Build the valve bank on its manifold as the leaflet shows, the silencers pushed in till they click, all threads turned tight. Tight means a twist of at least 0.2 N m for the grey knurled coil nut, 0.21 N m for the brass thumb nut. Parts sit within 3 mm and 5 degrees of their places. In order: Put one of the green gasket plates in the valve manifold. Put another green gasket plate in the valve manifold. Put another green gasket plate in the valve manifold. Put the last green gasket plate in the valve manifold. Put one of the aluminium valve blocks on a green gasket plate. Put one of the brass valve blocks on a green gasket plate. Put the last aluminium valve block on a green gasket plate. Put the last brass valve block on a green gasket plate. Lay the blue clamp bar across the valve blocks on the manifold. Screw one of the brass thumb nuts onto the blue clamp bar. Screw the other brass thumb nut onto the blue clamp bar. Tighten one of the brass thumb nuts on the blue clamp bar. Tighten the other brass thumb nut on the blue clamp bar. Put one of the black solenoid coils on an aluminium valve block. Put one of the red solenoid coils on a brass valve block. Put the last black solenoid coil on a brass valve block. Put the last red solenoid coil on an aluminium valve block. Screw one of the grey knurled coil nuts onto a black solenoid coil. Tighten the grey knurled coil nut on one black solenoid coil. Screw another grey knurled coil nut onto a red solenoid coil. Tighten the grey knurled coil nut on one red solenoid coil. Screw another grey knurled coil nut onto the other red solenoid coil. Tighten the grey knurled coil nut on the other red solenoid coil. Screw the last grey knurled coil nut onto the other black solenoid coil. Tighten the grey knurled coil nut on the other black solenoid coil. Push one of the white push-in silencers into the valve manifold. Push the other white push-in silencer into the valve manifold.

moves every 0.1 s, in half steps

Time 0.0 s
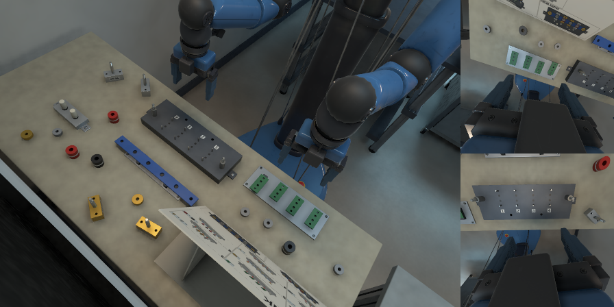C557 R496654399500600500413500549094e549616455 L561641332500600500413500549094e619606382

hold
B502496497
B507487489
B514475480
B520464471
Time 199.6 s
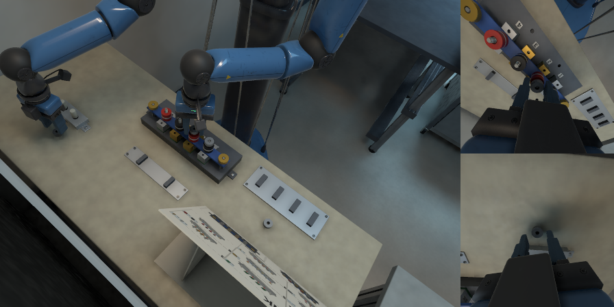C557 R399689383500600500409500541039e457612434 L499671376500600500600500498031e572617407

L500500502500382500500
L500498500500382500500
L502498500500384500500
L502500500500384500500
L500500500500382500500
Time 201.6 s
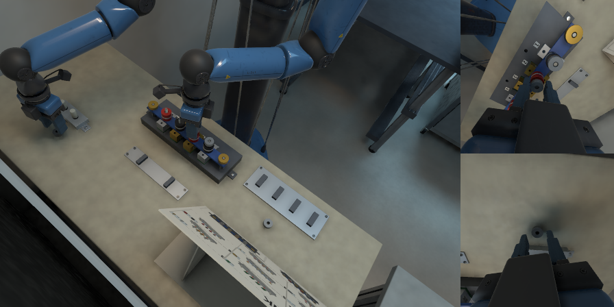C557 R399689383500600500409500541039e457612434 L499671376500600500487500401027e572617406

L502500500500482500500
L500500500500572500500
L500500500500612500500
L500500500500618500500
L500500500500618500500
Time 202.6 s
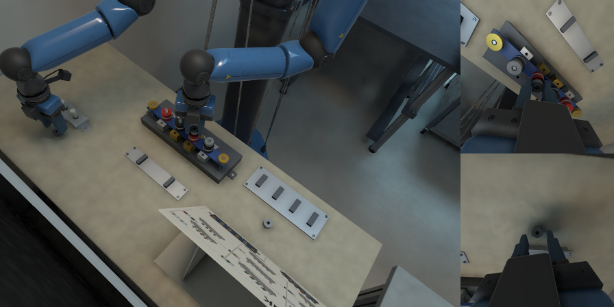C557 R399689383500600500409500541039e457612434 L499671376500600500402500520025e572617407

L500500500500616500500
L500500500500618500500
L500500500500618500500
L500500500500618500500
L500500500500618500500
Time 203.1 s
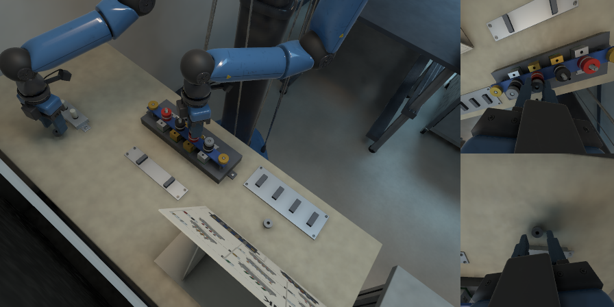C557 R399689383500600500409500541039e457612434 L499671376500600500475500597025e573617407

L500500500500618500500
L500500500500618500500
L500500500500618500500
L500500502500618500500
L500500502500618500500
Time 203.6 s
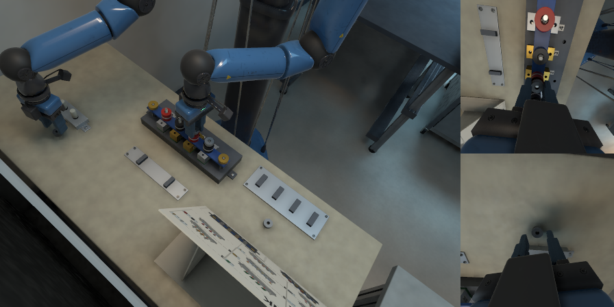C557 R399689383500600500409500541039e457612434 L499672376500600500569500572025e572617407

L500500502500618500500
L500500502500618500500
L500500502500618500500
L500500500500618500500
L500500500500616500500
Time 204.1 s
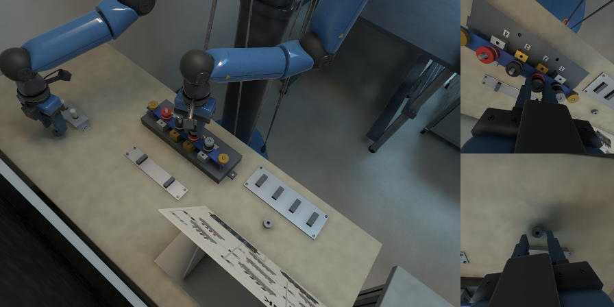C557 R399689383500600500409500541039e457612434 L499672376500600500591499458025e572617407

L500500500500608500500
L500500500500568500500
L500500500500524500500
hold
hold
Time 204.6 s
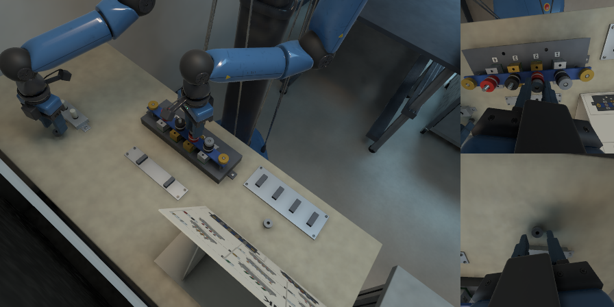C557 R399689383500600500409500541039e457612434 L499672376500600500558500418025e572617407

L502500500500500500510
L502500500500490500506
L500500502500448500500
L500500502500406500500
L500500500500388500500
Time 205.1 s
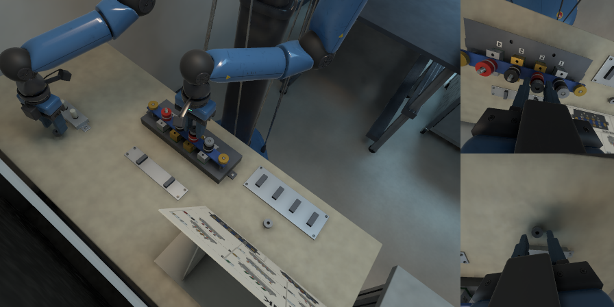C557 R399689383500600500409500541039e457612434 L499672376500600500589500455031e572617407

L500498500500384500500
L500498500500382500500
L500500500500382500500
L500500500500382500500
L500500500500382500500
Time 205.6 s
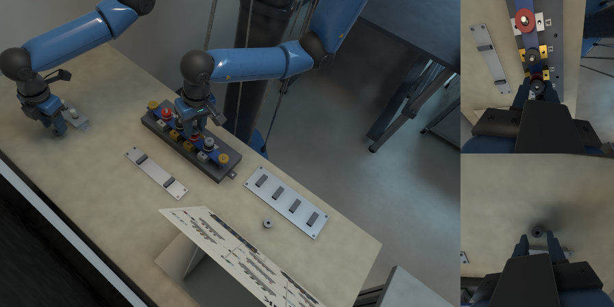C557 R399689383500600500409500541039e457612434 L499672376500600500579500561031e572617407

L500500500500382500500
L500500500500384500500
L500498500500384500500
L500498500500382500500
L500500500500382500500
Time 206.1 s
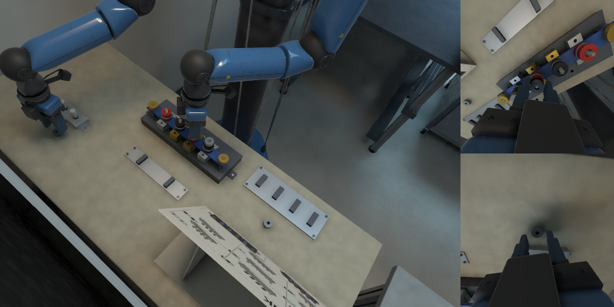C557 R399689383500600500409500541039e457612434 L499672376500600500490500600031e572617407

L500500500500382500500
L500500500500384500500
L500500500500384500500
L500500500500382500500
L500498500500382500500
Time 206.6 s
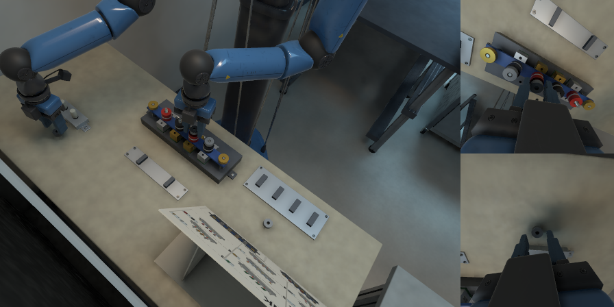C557 R399689383500600500409500541039e457612434 L499672376500600500403501524031e572617407

L502498500500382500500
L502500502500382502500
L500500502500384502500
L500500500500384500500
L500500500502382500500
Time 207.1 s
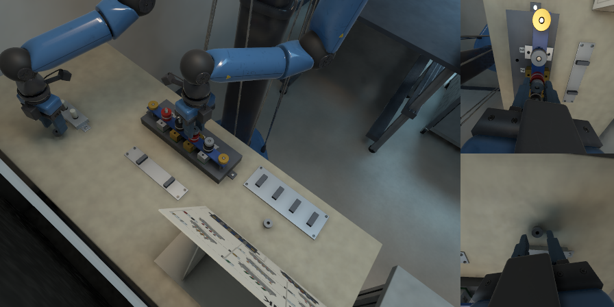C557 R399689383500600500409500541039e457612434 L499672376500600500436500423031e572617407

L500500500500382500484
L500498500500384500500
L500498500500398500500
L500500500500482500500
L500500500500572500500
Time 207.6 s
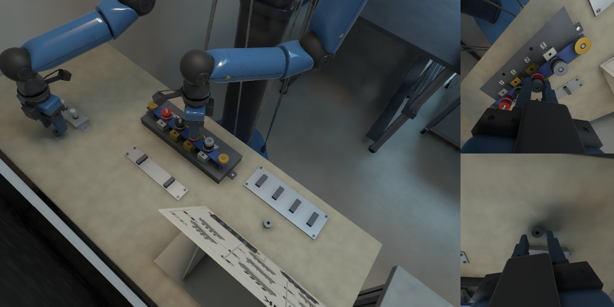C557 R399689383500600500409500541039e457612434 L499672376500600500500500400025e572617407

L500500500500610500500
L500500500500616500500
L500500500500618500500
L500500500500618500500
L500500500500618500500
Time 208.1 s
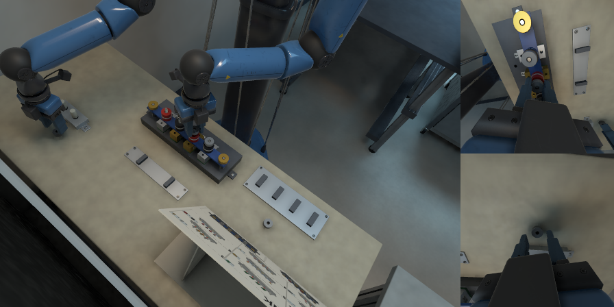C557 R399689383500600500409500541039e457612434 L499672376501600500411501454024e572617407

L500500500500618502500
L500500500500618502500
L500500500500618500500
L500500500500618500500
L500500500500618500500
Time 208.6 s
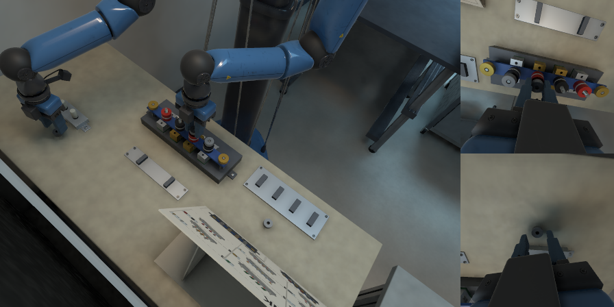C557 R399689383500600500409500541039e457612434 L499672376500600500420500560024e572617407

L500500500500618500500
L500500500500618500500
L500500500500618500500
L500500500500618500500
L500500502500618500500
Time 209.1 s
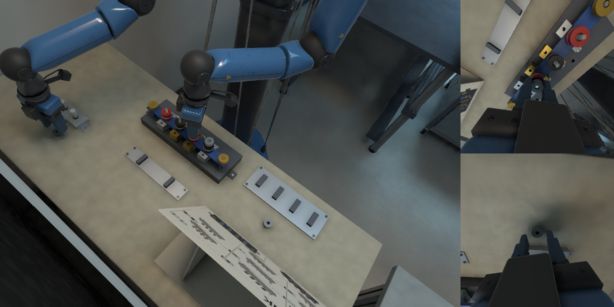C557 R399689383500600500409500541039e457612434 L499672376500600500531500595024e572617407

L500500502500618500500
L500500502500618500500
L500500502502618500500
L500500502502616500500
L500500502500618500500
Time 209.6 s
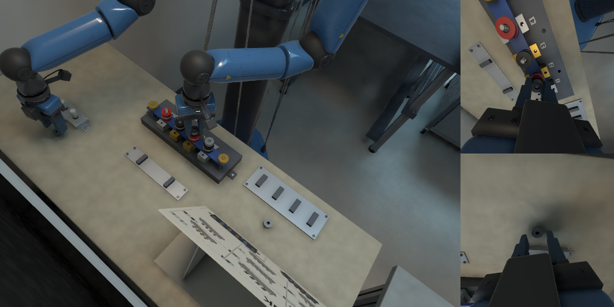C557 R399689383500600500409500541039e457612434 L499672376500600500597500525024e572617407

L500500502500618500500
L500500500500618500500
L500502500502616500500
L500500500500608500500
L500500500500568500500
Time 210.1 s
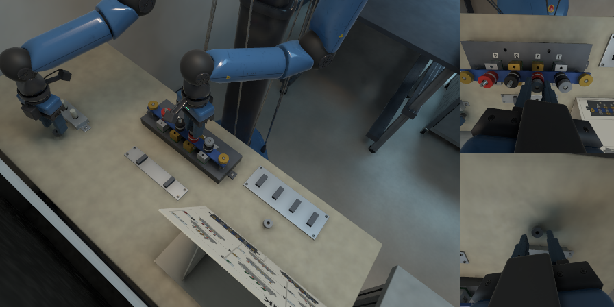C557 R399689383500600500409500541039e457612434 L499672376500600500561500421024e572617407

L500500500500524500500
hold
hold
L500500500500500500510
L500500500500490500507
L500500500500450500500
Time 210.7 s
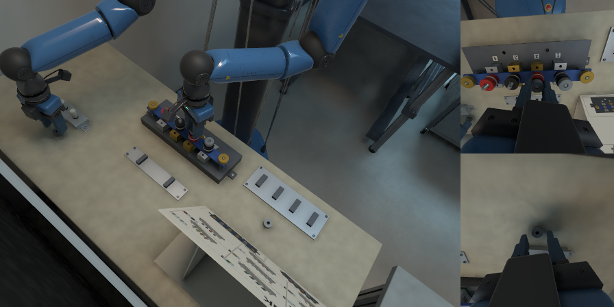C557 R399689383500600500409500541039e457612434 L499672376500600500564500423024e572617406

L500500500500406500500
L502500500500386500500
L502500500500382500500
L500500500500382500500
L500500500500384500500
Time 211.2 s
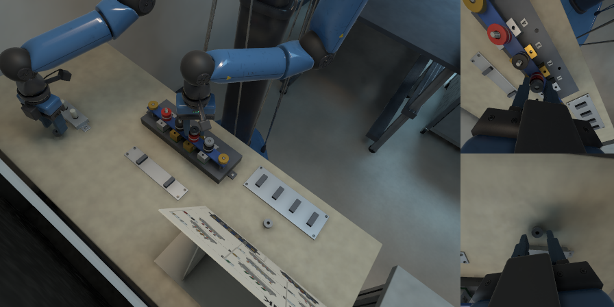C557 R399689383500600500409500541039e457612434 L499672376500600500598500521031e572617407

L500500500500382500500
L500500500500382500500
L500500500500382500500
L500498502500382500500
L500498502500384500500
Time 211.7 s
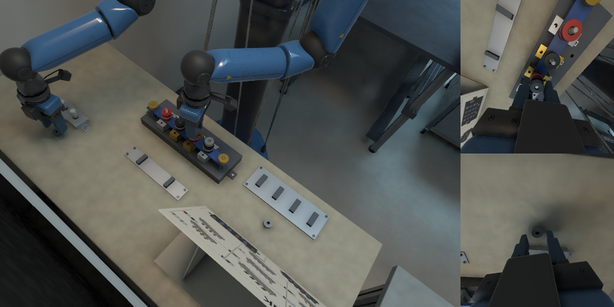C557 R399689383500600500409500541039e457612434 L499672376500600500534500594031e573617407

L500500500500384500500
L500500500500382500500
L500500500502382500500
L500500500502382500500
L500500500500384500500
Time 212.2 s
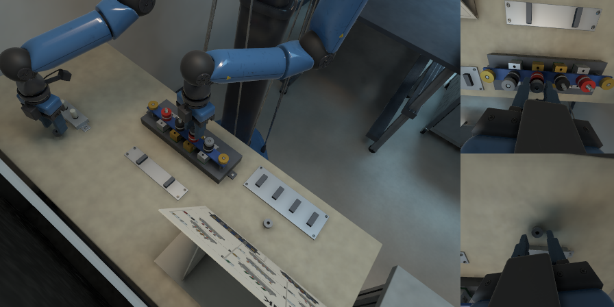C557 R399689383500600500409500541039e457612434 L499672376500600500430500572031e572617407

L500498500500384500500
L500498500500382500500
L500500500500382500500
L500500500500382500500
L500500500500382500500
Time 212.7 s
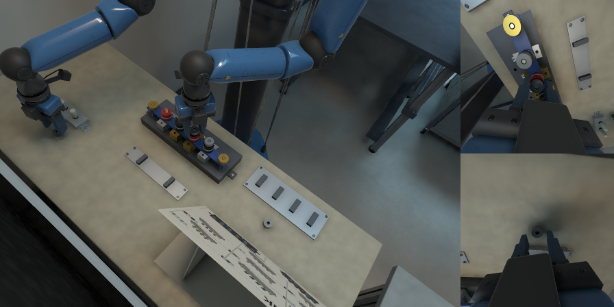C557 R399689383500600500409500541039e457612434 L499672376500600500409500458031e572617407

L500500500500384500483
L500500500500384500500
L500498500500398500500
L502498500500482500500
L500500500500572500500
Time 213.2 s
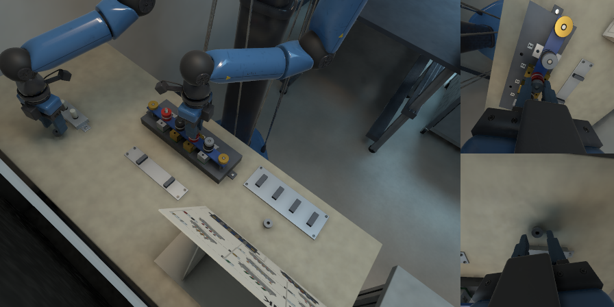C557 R399689383500600500409500541039e457612434 L499672376500600500456500410025e572617407

L500500502500610500500
L500500502500616500500
L500500500500618500500
L500500500500618500500
L500500500500618500500
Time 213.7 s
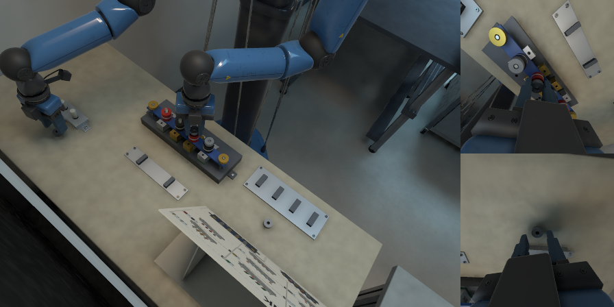C557 R399689383500600500409500541039e457612434 L499672376500600500400500509024e572617407

L500500500500618500500
L500500500500616500500
L500500500500616500500
L500500500500618500500
L500500500500618500500
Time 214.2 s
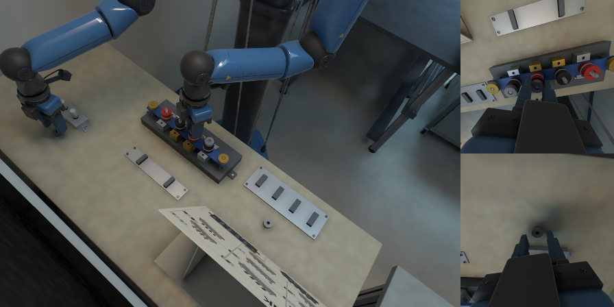C557 R399689383500600500409500541039e457612434 L499672376500600500464500593024e572617407

L500500500500618500500
L500500500500618500500
L500500500500618500500
L500500502500618500500
L500500502500618500500
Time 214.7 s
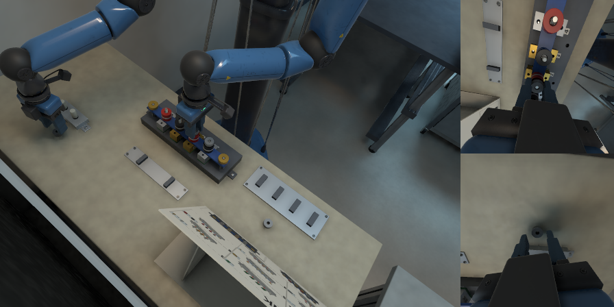C557 R399689383500600500409500541039e457612434 L499672376500600500560500580024e572617407

L500500502500618500500
L500500502500618500500
L500500500500618500500
L500500500500618500500
L500500500500616500500
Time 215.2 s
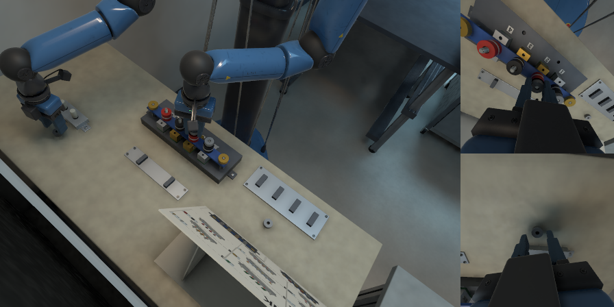C557 R399689383500600500409500541039e457612434 L499672376500600500595499469024e572617407

L500500502500618500500
L500500502500610500500
L500500500502568500500
hold
hold
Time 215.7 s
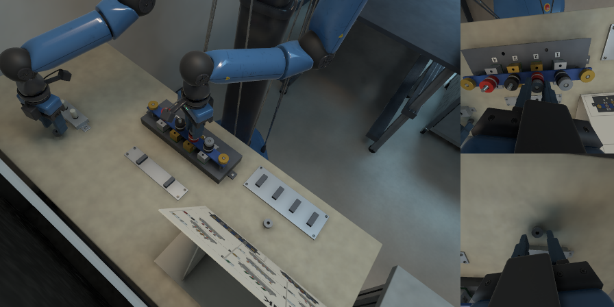C557 R399689383500600500409500541039e457612434 L499672376500600500558500418024e572617406

hold
L500500502500500500510
L500500502500492500507
L500500500500450500500
L502500500500404500500
L500500500500386502500
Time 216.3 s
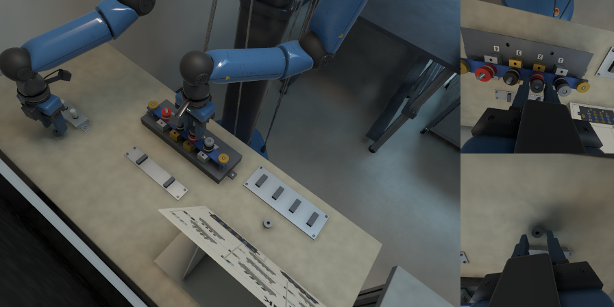C557 R399689383500600500409500541039e457612434 L499672376501600500584499446031e572617407

L500498500500384502500
L500498500500382500500
L500500500500382500500
L500500500500384500500
L500498500502382500500
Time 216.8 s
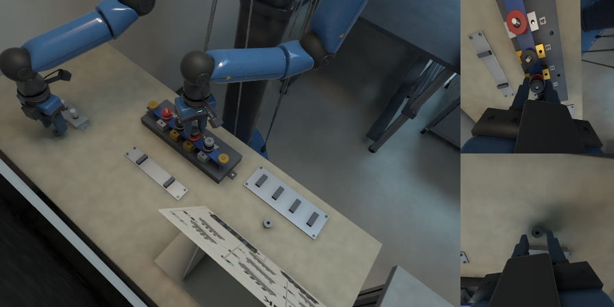C557 R399689383500600500409500541039e457612434 L499672376500600500586500551031e573617407

L500498500500382500500
L500500500500382500500
L500500502500382500500
L500500500500384500500
L500498500500384500500
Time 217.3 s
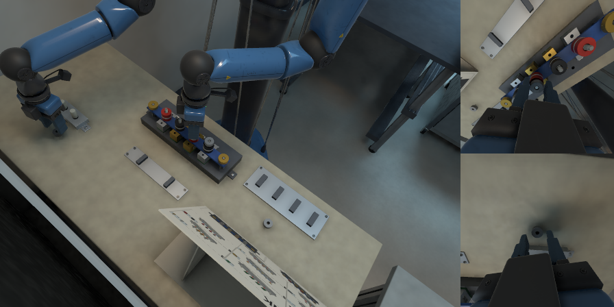C557 R399689383500600500409500541039e457612434 L499672376500600500490500600031e572617407

L500498500502382500500
L500500500502382500500
L502500500500382500500
L500500500500382500500
L500500500500384500500
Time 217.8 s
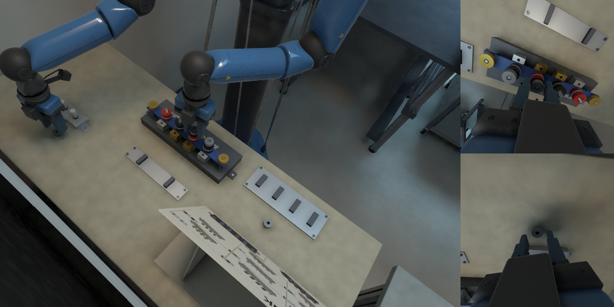C557 R399689383500600500409500541039e457612434 L499672376500600500410500545031e572617407

L500498500500384500500
L500498502500382500500
L500500502500382500500
L500500500500382500500
L500500500500382500500
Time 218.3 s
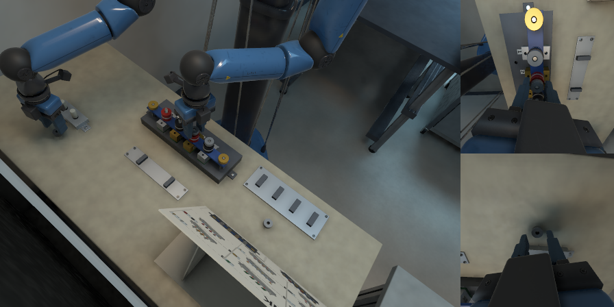C557 R399689383500600500409500541039e457612434 L499672376500600500421500439031e572617407

L502498500500384500483
L502498500500384500500
L500500500500398500500
L500500500500482500500
L500500500500572500500
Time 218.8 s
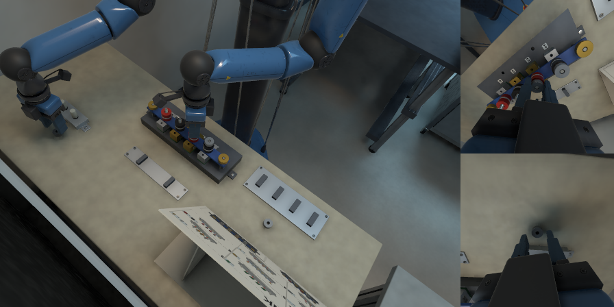C557 R399689383500600500409500541039e457612434 L499672376500600500499500400025e572617407

L500500500500610500500
L500500500500618500500
L500500500500618500500
L500500500500618500500
L500500500500618502500
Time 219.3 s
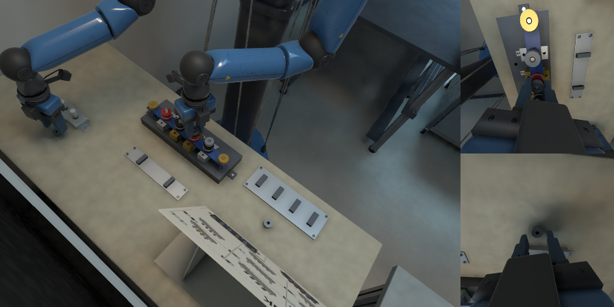C557 R399689383500600500409500541039e457612434 L499672376501600500411501454025e572617407

L500500500500616502500
L500500500500618500500
L500500502500618500500
L500500502500618500500
L500500500500618500500
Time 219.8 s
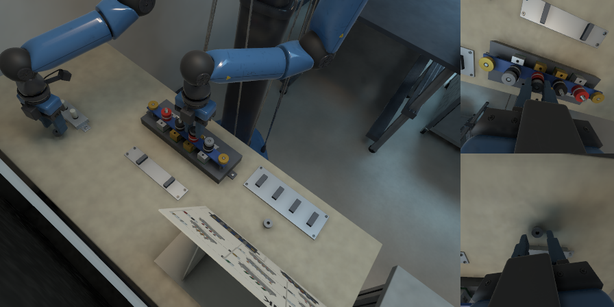C557 R399689383500600500409500541039e457612434 L499672376500600500414500551025e572617407

L500500500500618500500
L500500500500616500500
L500500500500616500500
L500500500502618500500
L500500500502618500500
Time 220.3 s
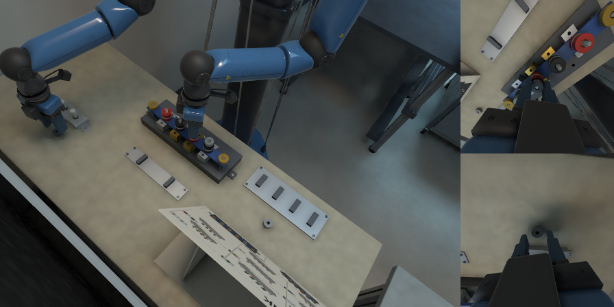C557 R399689383500600500409500541039e457612434 L499672376500600500520500598025e572617407

L500500500500618500500
L500500500500620500500
L500500500500620500500
L500500500500620500500
L500500500500620500500
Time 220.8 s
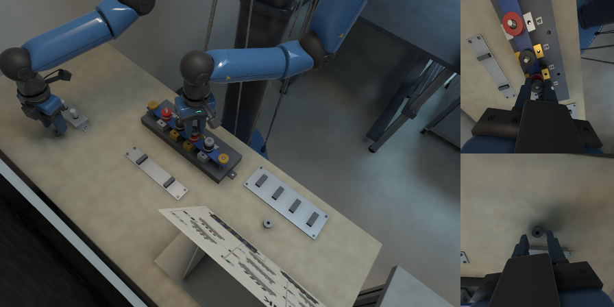C557 R399689383500600500409500541039e457612434 L499672376500600500593500537025e572617407

L500500500500622500500
L500500500500622502500
L500500500500622502500
L500500500500612500500
L500500500500570500500
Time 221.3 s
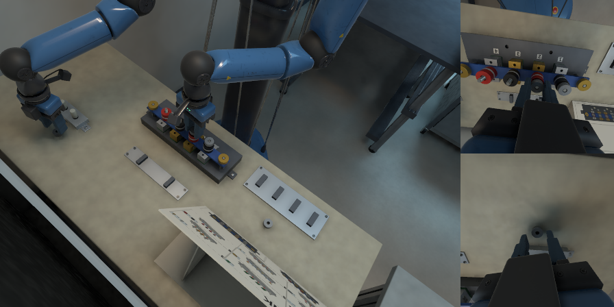C557 R399689383500600500409500541039e457612434 L499672376500600500567500426025e572617407

L500500500500526500500
hold
hold
R498506496 L500500500500502500510
R497512494 L500498500
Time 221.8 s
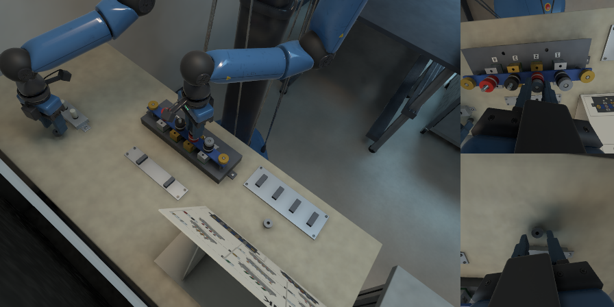C557 R399690383500600500409500541039e457612434 L499672376500600500559500419024e572617407

R496518496
R500522498
R500520500
R500514500
R500508500
